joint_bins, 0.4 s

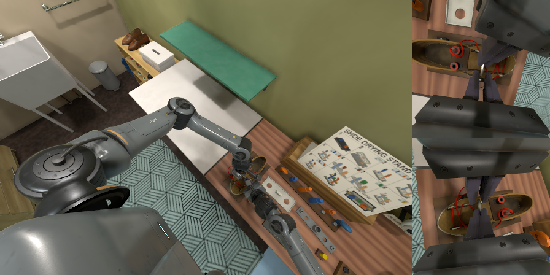R joints 42 40 -90 100 -16 -27 -160, 435 -47 118, 38 50 -78, 91 -6 41, 4. L joints 61 19 -97 85 -55 -24 -124, 435 -2 125, 10 -23 -97, -99 1 -10, 15. Torso joints 772. Base. Camera 201 43 922, 28 30 -91, 72 -69 0

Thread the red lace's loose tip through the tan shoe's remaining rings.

131 125 127 130 122 113 130 1 127 143 130 138 138 134 118 39 128 128 128 128
